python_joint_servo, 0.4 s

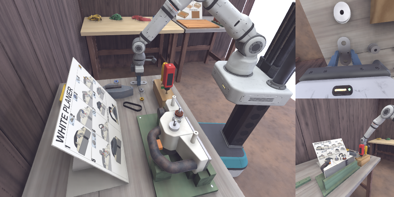R joints -1 50 92 0 39 -6, 650 14 -2, 0 0 -100, -13 99 0, 37. Torso joints 519. Base. Camera 620 842 537, -3 -78 -63, -100 0 4
arm.servo_j([-0.023, 0.866, 1.597, 0.001, 0.680, -0.106])
arm.gripper.move(0.037)
torso.move(0.519)
base.move(0.000, 0.000, 0.000)

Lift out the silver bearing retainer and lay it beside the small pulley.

arm.servo_j([-0.025, 0.857, 1.600, 0.000, 0.687, -0.108])
arm.gripper.move(0.050)
